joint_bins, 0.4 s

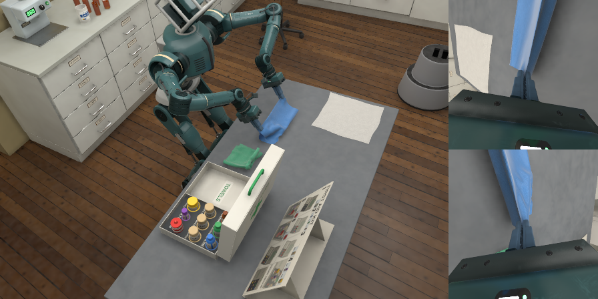R joints 108 43 -123 120 -125 55 1, 494 -155 75, 54 9 -84, 84 -3 54, 2. L joints 99 35 -112 116 -126 64 2, 494 96 76, 54 -9 -83, -84 1 -55, 2. Torso joints 333. Base. Camera 1055 -1300 1343, -38 56 -74, 87 49 -8

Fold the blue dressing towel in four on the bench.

104 135 122 159 60 151 174 6 109 130 117 159 68 148 171 5 128 128 128 128
